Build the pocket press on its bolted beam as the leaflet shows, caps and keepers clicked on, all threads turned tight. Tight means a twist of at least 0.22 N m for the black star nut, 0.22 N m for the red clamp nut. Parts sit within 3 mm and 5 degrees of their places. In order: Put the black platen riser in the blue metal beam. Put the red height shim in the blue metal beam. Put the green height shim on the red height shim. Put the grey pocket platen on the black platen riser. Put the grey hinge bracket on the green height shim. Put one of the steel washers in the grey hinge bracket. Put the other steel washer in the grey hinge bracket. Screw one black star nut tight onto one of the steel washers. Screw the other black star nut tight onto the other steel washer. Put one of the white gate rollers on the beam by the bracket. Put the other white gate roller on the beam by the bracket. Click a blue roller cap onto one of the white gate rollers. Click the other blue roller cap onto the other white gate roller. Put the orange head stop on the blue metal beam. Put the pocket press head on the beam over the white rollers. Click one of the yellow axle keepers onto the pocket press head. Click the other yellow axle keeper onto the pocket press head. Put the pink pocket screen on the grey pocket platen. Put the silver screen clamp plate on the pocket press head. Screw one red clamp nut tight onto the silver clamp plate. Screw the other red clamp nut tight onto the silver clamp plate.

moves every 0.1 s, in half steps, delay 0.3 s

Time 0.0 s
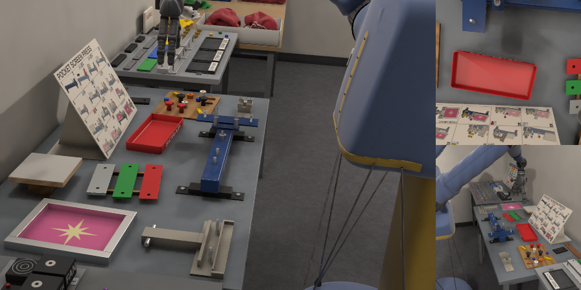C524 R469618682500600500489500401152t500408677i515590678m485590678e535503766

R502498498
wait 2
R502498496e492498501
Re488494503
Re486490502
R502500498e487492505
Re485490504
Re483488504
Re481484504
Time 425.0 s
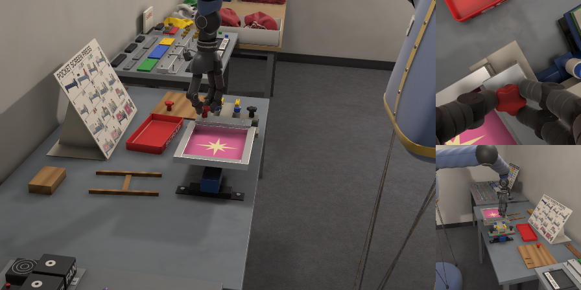C524 R497655664501600499573500569019t500478676i515520677m485519677e557527743

R502496500500602500500e505514507
R502496500502602500500
R502496498502600500500
R504496498500600500500e507514507
R504496498500602500500
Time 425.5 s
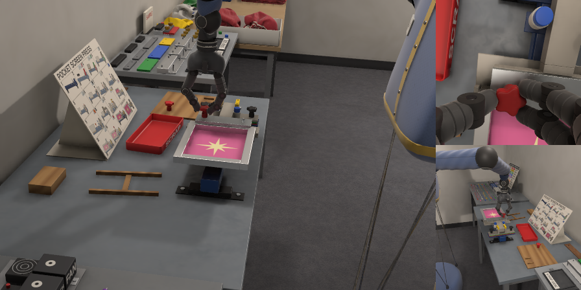C524 R496655664501600500599499484019t500478676i515520677m485519677e557531744

R504496498500600500500
R504496498502600500500e503514506
R504496498502600500500
R504496496500602500500e504514504
R504496496500602500500
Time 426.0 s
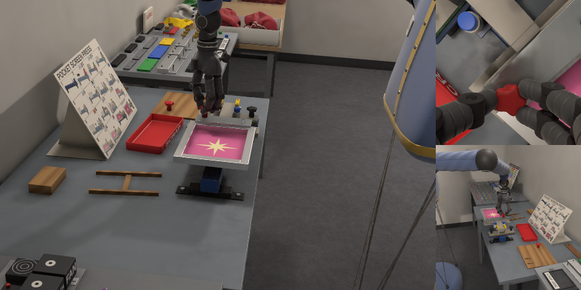C524 R497655665500600500548500412019t500478676i515520677m485519677e558534745

R504496496500602500500e504512504
R504496496500600500500
R504496496500600500500
R504496496500600498500e502512502
R502496496500600498500
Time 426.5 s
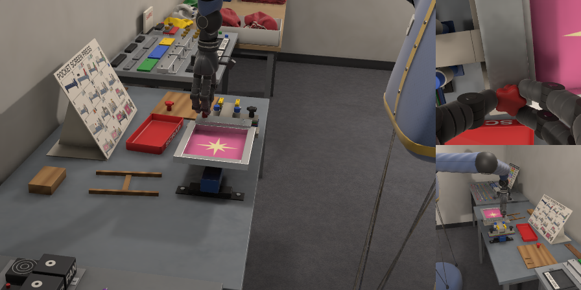C524 R497655665500600500460500409019t500478676i515520677m485519677e558537746

R503496494502602500500e502510504
R503496494502602500500
R503496494500600500500e504510504
R502496496500582500500
R502496496500544500500
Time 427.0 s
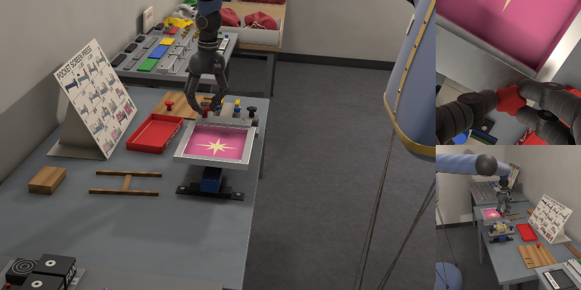C524 R497655665501600500403501476019t500478676i515520677m485519677e559540746

hold
hold
R502494498500500500500t500522491i500483494m500483494
Rt500508497i500494498m500493498
Rt500499500i500501500m500501500
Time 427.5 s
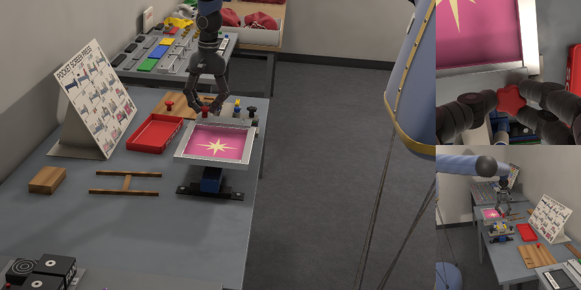C524 R497655664501600500405501532019t500478676i515520677m485519677e559542747

Rt500498500i500502500m500502500
R502496496t500497500i500503500m500503500
Rt500497500i500503500m500503500
Rt500494500i500507500m500508500
Rt500496500i500506500m500508500
Ri500504500m500505500
hold
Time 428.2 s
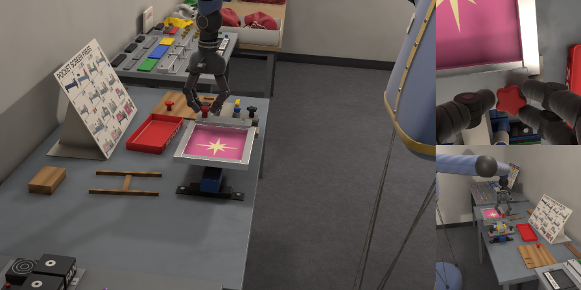C524 R497655664501600500405501532027t500474676i515523678m485523678e559542747

R502496498500496500500
R502494498500464500500
R502490500500426500500e504490502
R502490500500404500500e504486502
R500492500500400500500e502488500
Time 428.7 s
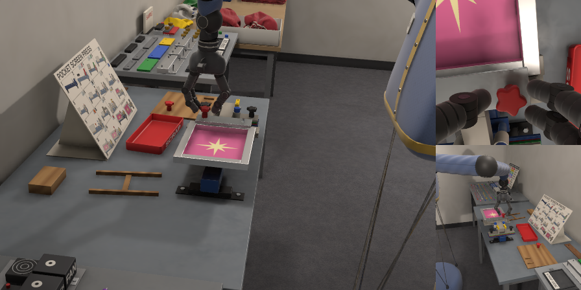C524 R498655664501600500405501531036t500470676i515529678m485529678e559542747

R500496498500400500500e500492500
R500496498500398500500
R500496498500400500500
R502498498500400500500e502490500
R500496498500400502500
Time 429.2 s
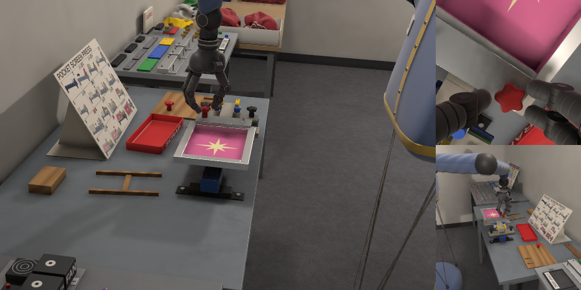C524 R497654665501600500412501453036t500470676i515529678m485529678e559539746

R500496498500400502500
R500496498500400500500e500494500
R500498498500400500500
R498496496500400500500e498488498
R500498498500398500500
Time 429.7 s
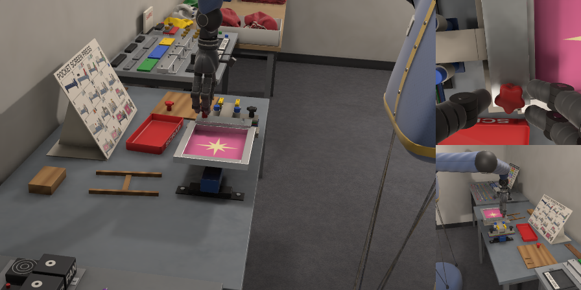C524 R497654665500600500483500401036t500470676i515529678m485529678e559536746

R500496498500398502500e500486496
R500498496500400502500
R500496496500400500500
R502496496500400500500e498492498
R502498496500400500500
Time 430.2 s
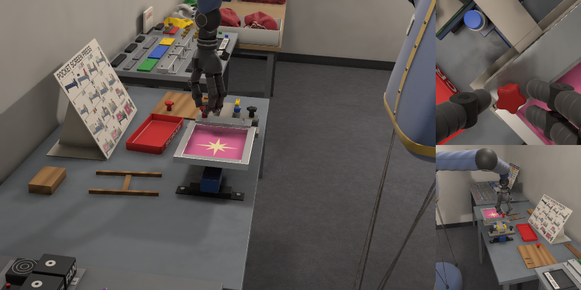C524 R497654665501600500568500427036t500470676i515529678m485529678e558533745

R502498496500400502500
R502496496500400502500e500492498
R502494496500400500500
R502496496500400500500e498484496
R502500496500400500500
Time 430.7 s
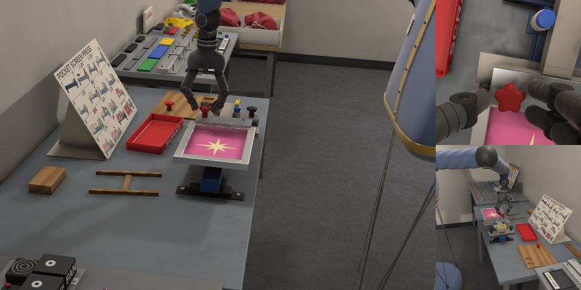C524 R497654664501600500600499508036t500470676i515529678m485529678e557530744

R502496496500400500500
R504496496500398500500e500488498
R504498496500400500500
R502498496500414500500
R502502498500452500500
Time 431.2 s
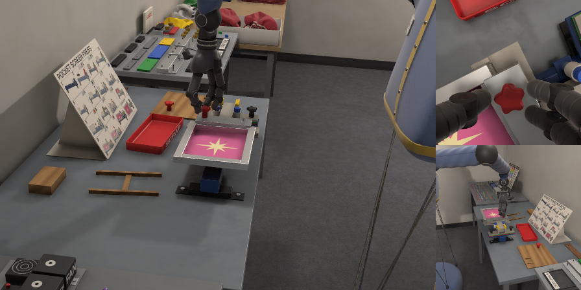C524 R497654664501600500555500584036t500470676i515529678m485529678e556526743

R502504498t500504500i500495500m500495500
R502504498
Rm500495500
Rt500504500i500495500m500495500
Ri500495500m500495500
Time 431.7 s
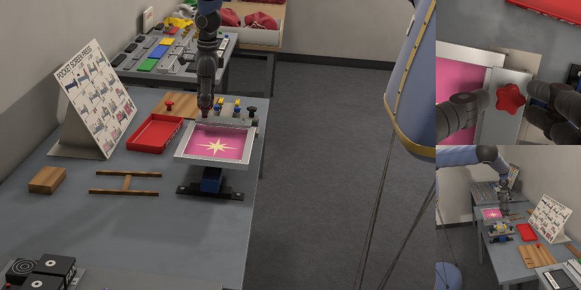C524 R497655664501600500500500600035t500471676i515528678m485529678e556524742

Rt500504500i500495500m500495500
Rt500499500i500499500m500495500
Rt500507498i500494498m500494498
Rt500518493i500486495m500487495
Rt500524490i500482493m500483493
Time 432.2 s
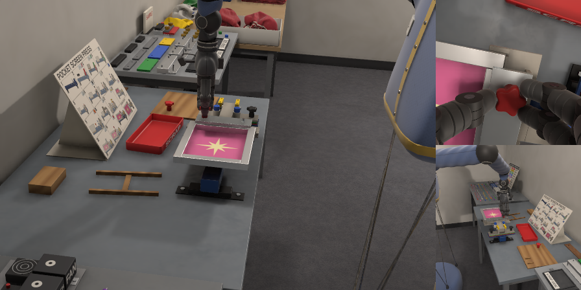C524 R497655664501600500500500600023t500475676i515521678m485521679e556525742

Rt500519492i500486494m500486494
Rt500519492i500485494m500485494
hold
Ri500485495
hold
R502496498500514502500e504500502
R500496498500552500500
R500496498500584500500
R500496498500598500500t500520492i500484494m500484494e505518509
R500496498500600500500t500524490i500481493m500481493
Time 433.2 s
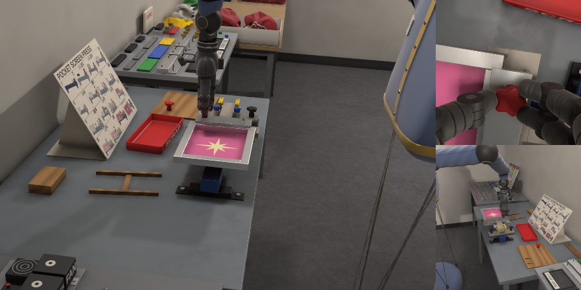C524 R497655664501600500508500600020t500478676i515520678m485519678e556524742

R500496498500602500500t500527488i500479492m500479492
R500496500500602500500i500479491m500479491e505516507
R502496500500600500500
R502496500502600500500
R502496500502602500500e504516504
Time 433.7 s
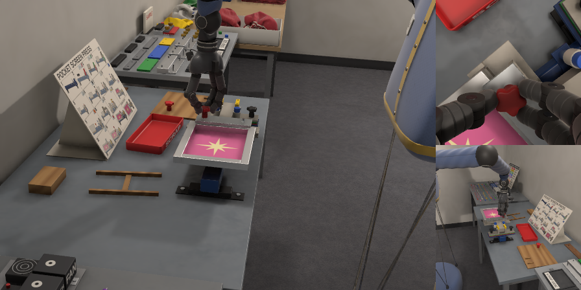C524 R497655664501600500583500556019t500478676i515519678m485519678e557528743

R502496500500602500500
R502496498500600500500e505514507
R502496500500600500500
R502496498502600500500
R504496498502600500500e504510504
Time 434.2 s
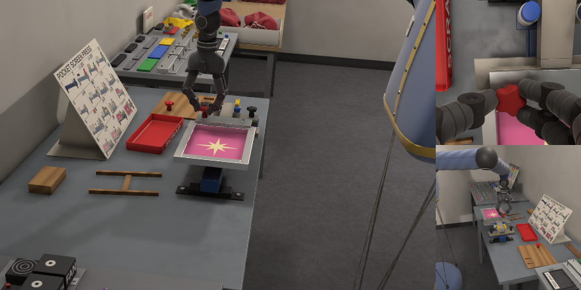C524 R496655664500600500595499469019t500478676i515519678m485519678e558532744

R504496498500600500500
R504496498500600500500
R504496498500600500500e502514502
R504496498502602500500
R504496496502602500500
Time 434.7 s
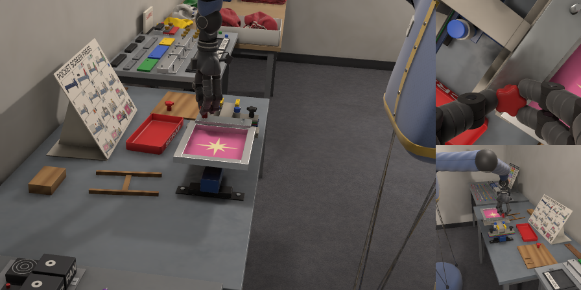C524 R497655665500600500534500406019t500478676i515519678m485519678e558535745

R504496496500600500500e505514507
R504496496500600500500
R502496496500600500500
R502496496500600500500e502512500
R502496496500600500500
